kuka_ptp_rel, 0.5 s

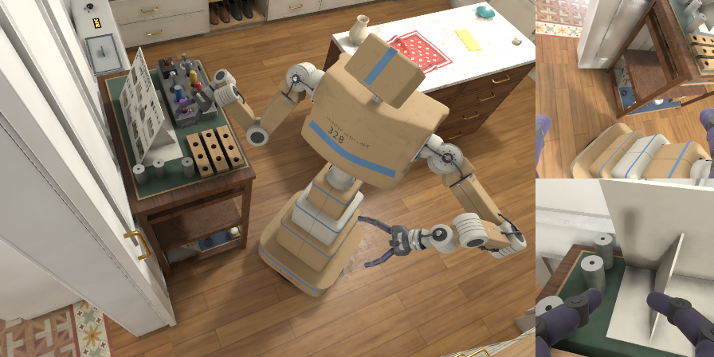R joints 27 10 58 124 64 -113 -8, 338 -609 1084, 81 -29 -52, -34 -94 -1, 38, tips 0 -27 146, 0 27 146. L joints 55 68 -28 128 -73 18 -150, 354 221 1148, 26 -69 -67, -61 -66 44, 126, tips 0 75 146, 0 -74 147. Torso joints 589. Base. Camera 952 164 2224, -46 -26 -85, -60 80 8

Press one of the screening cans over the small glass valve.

R: PTP_REL {A1 -11.65, A2 13.63, A3 -44.13, A4 -4.25, A5 -5.61, A6 22.45, A7 62.34}
R: GRIP(58.4)
R: SET_thumb({thumb_x 0.0, thumb_y -10.8, thumb_z -0.1})
R: SET_index({index_x 0.0, index_y 10.1, index_z -0.5})
L: PTP_REL {A1 0.02, A2 0.00, A3 0.02, A4 0.10, A5 0.00, A6 -0.02, A7 0.10}
SET_base({forward -0.2, left -0.2, turn_left 0.00})
